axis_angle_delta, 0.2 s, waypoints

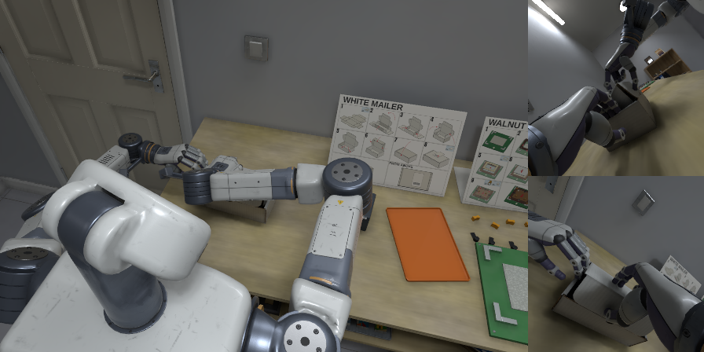R 548 55 102, 31 -3 -95, 94 -9 31, 51, tips 15 16 124, 24 82 126, 6 83 125, -10 41 62, -21 39 56. L 585 154 58, -4 -78 -63, 4 62 -78, 30, tips 15 -24 124, 21 -69 125, 4 -70 125, -13 -70 122, -27 -72 109. Base. Camera -141 -211 894, 67 15 -72, 24 -97 2

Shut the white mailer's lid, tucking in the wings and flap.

right position: 0.6 0.0 0.1; rotation: -0.09 0.98 0.19 2.7; gripper: 3.6; thumb: 0.1 0.2 0.0; index: 0.0 -0.4 0.0; middle: 0.0 -0.4 0.0; ring: 0.0 0.0 0.0; little: 0.0 0.0 0.0
left position: 0.1 -0.1 -1.1; rotation: 0.90 0.44 -0.02 1.4; gripper: 1.5; thumb: 0.0 0.0 0.0; index: 0.0 1.0 -0.2; middle: 0.0 0.8 -0.2; ring: 0.0 0.0 0.0; little: 0.0 0.0 0.0
base: 0.0 0.0 0.0
